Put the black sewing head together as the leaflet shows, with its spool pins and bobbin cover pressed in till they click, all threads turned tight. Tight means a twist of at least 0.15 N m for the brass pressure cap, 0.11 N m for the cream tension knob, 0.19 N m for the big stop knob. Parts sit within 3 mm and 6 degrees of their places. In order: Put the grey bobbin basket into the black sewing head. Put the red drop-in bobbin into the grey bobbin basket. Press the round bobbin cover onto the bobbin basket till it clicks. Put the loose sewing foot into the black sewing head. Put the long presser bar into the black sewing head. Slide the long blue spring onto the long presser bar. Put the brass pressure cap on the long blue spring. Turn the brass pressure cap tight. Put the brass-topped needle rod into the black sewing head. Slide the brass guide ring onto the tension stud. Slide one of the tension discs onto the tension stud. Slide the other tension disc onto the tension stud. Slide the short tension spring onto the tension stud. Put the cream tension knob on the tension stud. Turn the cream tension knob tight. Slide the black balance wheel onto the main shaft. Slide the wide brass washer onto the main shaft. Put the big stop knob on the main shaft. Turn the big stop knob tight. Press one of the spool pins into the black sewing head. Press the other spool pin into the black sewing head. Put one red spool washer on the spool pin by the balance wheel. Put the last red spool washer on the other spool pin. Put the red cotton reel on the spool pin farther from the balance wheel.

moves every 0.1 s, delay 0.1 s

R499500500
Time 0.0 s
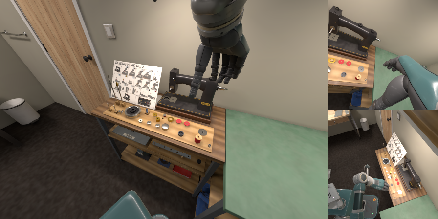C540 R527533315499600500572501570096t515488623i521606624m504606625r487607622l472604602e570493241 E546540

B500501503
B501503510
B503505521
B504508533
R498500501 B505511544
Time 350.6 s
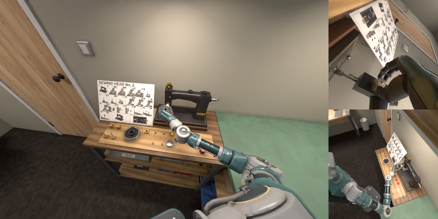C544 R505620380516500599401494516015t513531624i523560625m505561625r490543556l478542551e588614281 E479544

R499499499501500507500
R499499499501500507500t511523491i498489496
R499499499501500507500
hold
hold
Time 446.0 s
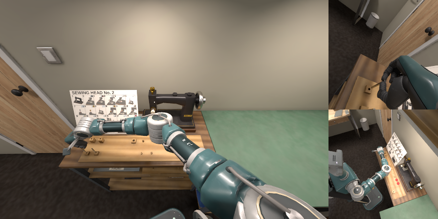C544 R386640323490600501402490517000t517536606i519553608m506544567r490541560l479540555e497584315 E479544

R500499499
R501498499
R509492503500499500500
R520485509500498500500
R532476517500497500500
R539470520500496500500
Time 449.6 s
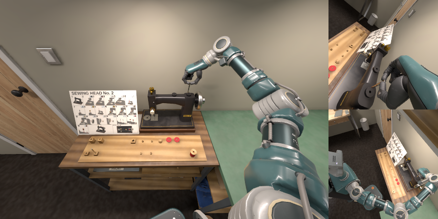C544 R536583385491600500401491508000t518536607i519553608m506544567r490542560l479540555e589559312 E479544

hold
hold
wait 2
R499499499
R498499499
hold
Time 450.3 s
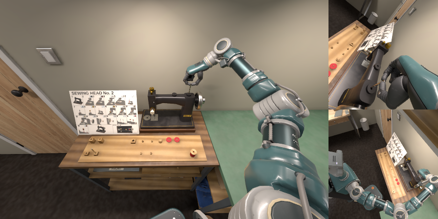C544 R537583385491600500401491508000t518537607i519553608m506544567r490542560l479540555e589559312 E479544

hold
hold
R500500498
R501501499
R501502499
R500503499
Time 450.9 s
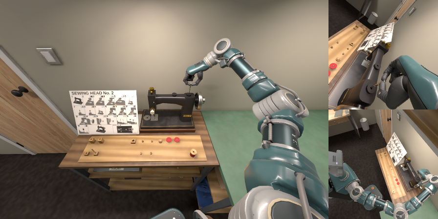C544 R537584386491600500401491508000t518537607i519553608m506544567r490542560l479540555e589559312 E479544

R500504499
R500504498
R499503498
hold
hold
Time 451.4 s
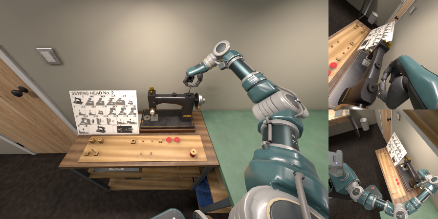C544 R537586386491600500401491508000t518537607i519553608m506544567r490542560l479540555e589560312 E479544

hold
R499500499t501507496i501493496
R499501499t502513492i503488492l500500499
R499503499t503518488i504483488m500501498r499500498l500501498
R499503499m500500497r499501498
R499505498t502515491i503487491m500500497r500501497l500501498
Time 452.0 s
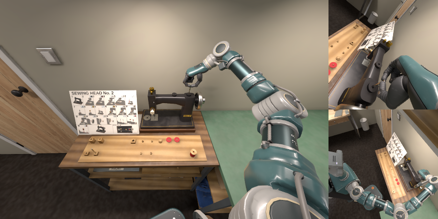C544 R537587386491600500401491508000t518537606i519553608m506544566r490542559l478541553e589560312 E479544

R499506497t501510494i502491494m500500497l500501498
R499509497t501510495i502491495m500501498r500501498
R499512498t501512494i502489494
R500513499t502513493i503487492
R499514498t503515492i503485491
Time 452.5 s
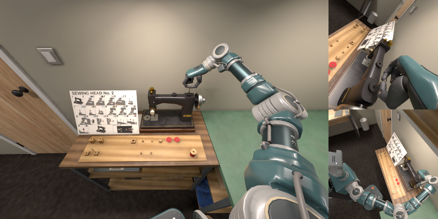C544 R537589386491600501401491509000t517537605i519554608m506545563r490543556l478542551e590561312 E479544

Rt503516491i503484489
Rt503518490i504483488
hold
hold
R500506498
R500502498500500500500
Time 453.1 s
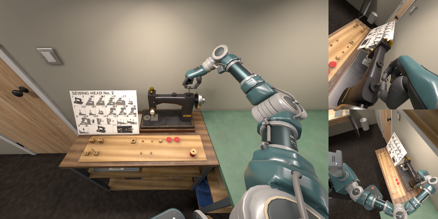C544 R537589386491600501401491508000t517537605i519554608m507545563r490543556l478542551e590562313 E479544

R499498498
R499495498
R499495498
Rt503516490i504484488
Rt503518488i504483486
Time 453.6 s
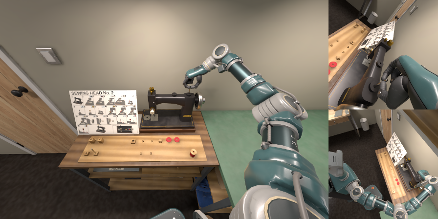C544 R537589385491600501401491508000t517537606i519553609m507545563r490543556l478542551e590561311 E479544

hold
Rt502514491i503486490
Rt501505497i501495497
Rt500499500i500501500
Rt500498500
Rt500498500i500503500
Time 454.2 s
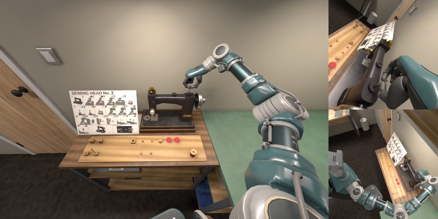C544 R537588385490600501401490509000t517536607i519554609m507545563r490543556l478542551e590561311 E479544

Rt500498500i499503500
Rt500495501i499507500m500500502r500499501l500499501
Rt500495500i499507499m500499506r500499502l500500503
Rt500498500r500498506l500499504
Rm500500506r500499504l501498506
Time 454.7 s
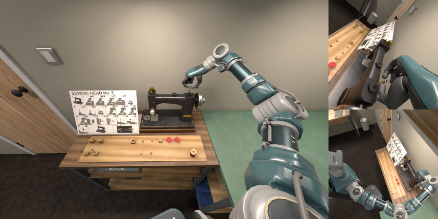C544 R537588386490600501401490508007t517531607i518562608m507544568r490542559l478541554e590561311 E479544

R500497498t500501500m500500506r500499507
R500487498l500500502
R499477496501501500500t500499500i500501500r500499503l500500502
R494479482502505501500r500500501
R489490465503509502500r500500501
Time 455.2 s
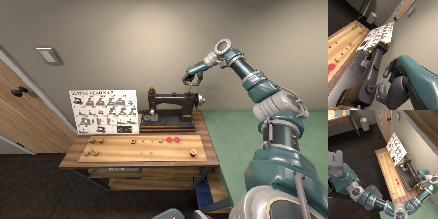C544 R536582383490599503401490511008t517531607i518564608m507544574r490540565l478540559e592560310 E479544

R481506454504512502500m500500501l501499501
R472518453503512502500
R462524458502511502500
R456524465501509502500e510498488
R452524470501508502500
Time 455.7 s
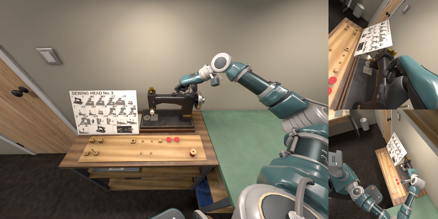C544 R521589364489599510405487530008t517530607i518564608m507544574r490540566l479539560e605560297 E479544

R451522472500507501500
R450521474500506501500
R449521476500506501500
R448521478499506500500
R447520479499505500500
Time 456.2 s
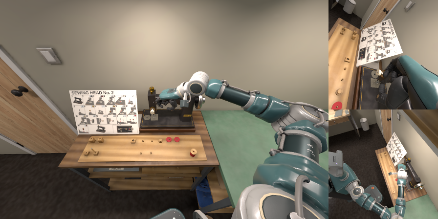C544 R496600352489599511410486540008t517530607i518564608m507544574r490540566l479539560e598564305 E479544

R446520481499505500500
R446520481499505500500
R446519482499505500500
R447519483499504500500
R447519483499504500500e452519520
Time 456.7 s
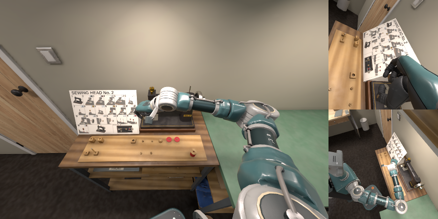C544 R469610343490599510413487548008t517530607i518564608m507544574r490540566l479539560e577574319 E479544

R446519484499504500500e449518517
R445519483499504500500e446518514
R446520484499504500500e445519509
R446519484500504500500e445518505
R447519484500504500500e445517501
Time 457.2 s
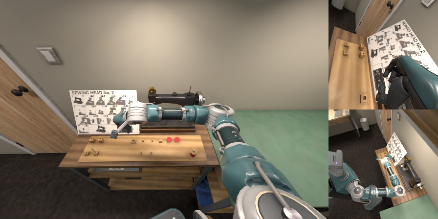C544 R442621335492599508417488554008t517530607i518564608m507544574r490540566l479539560e549584325 E479544

R446519483499505500500e445516497
R447520483499505500500e445514493
R448520484499504500500e447512490
R450522485499504500500e450512487
R452524486499504501500e452512483
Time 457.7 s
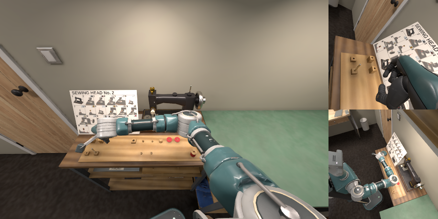C544 R415631327493600507421490561008t517530607i518564608m507544574r490540566l479539560e521590321 E479544

R456526486500503501500
R467526489500502500500
R479525493
R491515498500501501500
R498506499
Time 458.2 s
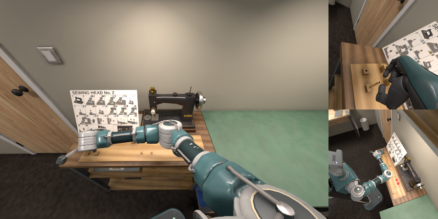C544 R400644323493600506423491564008t517530607i518564608m507544574r490540566l479539560e506596314 E479544

hold
hold
R500499499
hold
R500502499t500502499i500498499
R500508500501500500500t500503499i500497499m500500497r500500497l500500498
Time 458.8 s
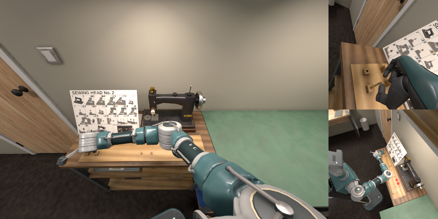C544 R400644323492599506424490564008t517531607i518563608m507544574r490540566l479539560e506596314 E479544

R500511500t500501499i500499499m499500500r500500499l500500499
R500509499t500502499i500498499m500500498r500500498l500501498
R500507499t500503501i500496501m500500502r500500502l500500501
R501505499m500500501
R500503499t500503501i500496501
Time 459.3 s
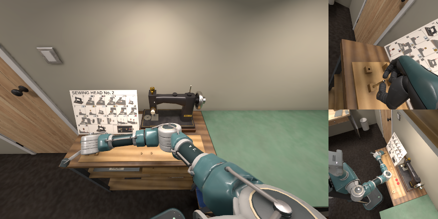C544 R400648323492599507424490564001t517535606i518559608m506543574r490540566l479539559e506598312 E479544

Ri500495500
R500500499t500502500i501494500
Rt500502499i501494499
Rt500499499i500499499
Rt500501498i500498498m500500498r500500498l500501498
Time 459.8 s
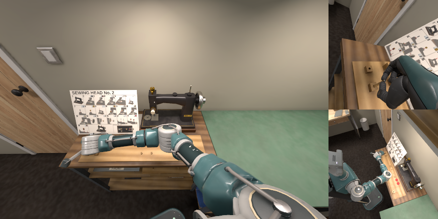C544 R400649323492599507424490564000t517536607i519554609m506543574r490540566l479539560e507598312 E479544

Rt501502498m500500497r500500497l501500497
Rt501503499i501497499m500500497r500500497l501500497
Rm500500497r500500497l501500498
Rm500500497r500500497l500501498
Ri500498499m500500497r500501498
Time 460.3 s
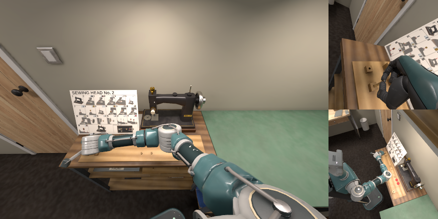C544 R400649323492599507424490564000t518536606i519553608m506544569r490540562l479540556e507598312 E479544

Rr500501498l500501499
hold
hold
R501500499
hold
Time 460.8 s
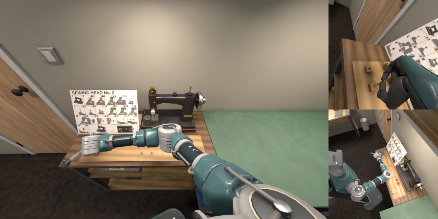C544 R400649323492599507424490564000t518536606i519553608m506543567r490541560l479541555e507598312 E479544

hold
hold
R500496499
R500491499
R500483500e499491506
R502477500e501488508
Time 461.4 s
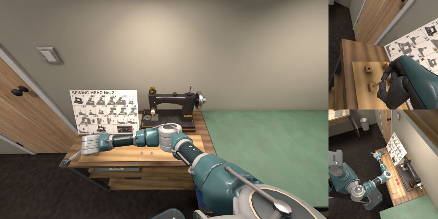C544 R401646323492599507424490564000t518536606i519553608m506543567r490541560l479541555e507597313 E479544

R509471503e508486511
R517467507500499500500e516485514
R525464512500498500500
R531463515500497500500
R535463518500496500500
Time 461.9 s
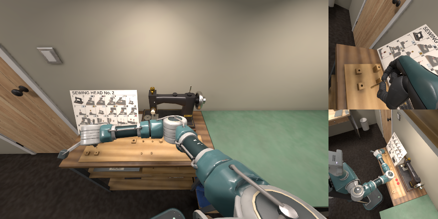C544 R408631327492599507423489562000t518536606i519553608m506543567r490541560l479541555e516589321 E479544

R538464519500496499500
R540466520500496499500
R541468520499495499500e542480512
R542470522499494500500e544480509
R543471522500494500500e545481506
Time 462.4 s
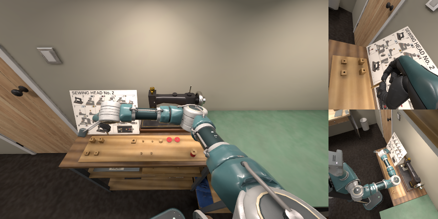C544 R428613338492599506418490556000t518536606i519553608m506543567r490541560l479541555e537580327 E479544

R544474522500494500500
R544474523500493499500
R544476524500493499500
R545477524500493500500
R545478523500493500500
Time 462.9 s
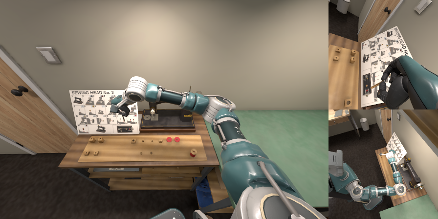C544 R451600350491600505412490546000t518536606i519553608m506543567r490541560l479541555e559572326 E479544

R546478524500492500500
R546480524500492499500
R546481525500492499500e529488490
R546481525500492500500
R546481525500492500500
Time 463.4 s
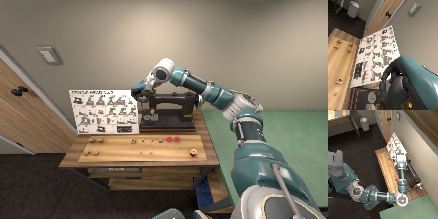C544 R475590363491600503406490533000t518536606i519553608m506543567r490541560l479541555e574567321 E479544

R547483524500491499500
R546483525500491499500
R545484525500491500500
R544486524500492500500
R543490523500492499500
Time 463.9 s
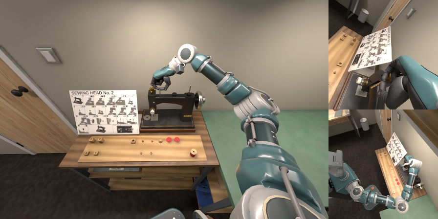C544 R498582376490599501402490518000t518536606i519553608m506543567r490541560l479541555e579564319 E479544

R541494521500493499500
R531502516500494499500
R521509510501496499500e501497500
R509509504e501498500
R503503500
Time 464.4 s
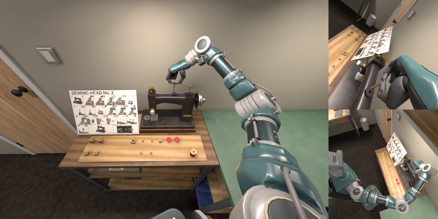C544 R515582385490600500401490508000t518536606i519553608m506543567r490541560l479541555e580562318 E479544

R499499498500500500500
R499499498
hold
R499501499
R499502499
